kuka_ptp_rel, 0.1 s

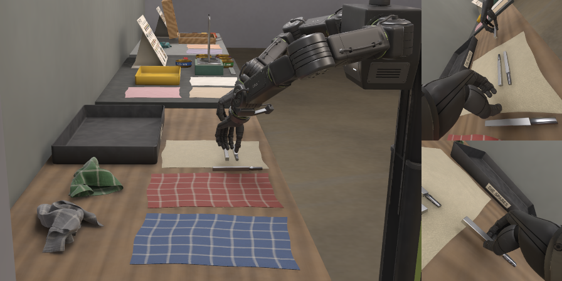R joints 71 68 -101 118 30 -51 74, 479 -269 62, 0 0 -100, 100 2 0, 7, tips 13 29 104, 17 49 106, 4 48 105, -10 49 101, -24 44 92. L joints 87 39 -118 103 76 -25 7, 482 66 62, 0 0 -100, -44 90 0, 23, tips 13 -22 104, 18 -57 105, 4 -57 106, -10 -57 102, -23 -59 92. Torso joints 807. Base. Camera 617 1782 570, -4 -96 -27, -100 3 1

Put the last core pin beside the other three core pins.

R: PTP_REL {A1 -0.32, A2 -0.73, A3 0.21, A4 0.53, A5 -0.55, A6 -1.07, A7 0.87}
R: GRIP(0.0)
L: PTP_REL {A1 -0.96, A2 0.71, A3 1.07, A4 -0.89, A5 5.12, A6 -1.14, A7 -8.02}
L: GRIP(22.7)
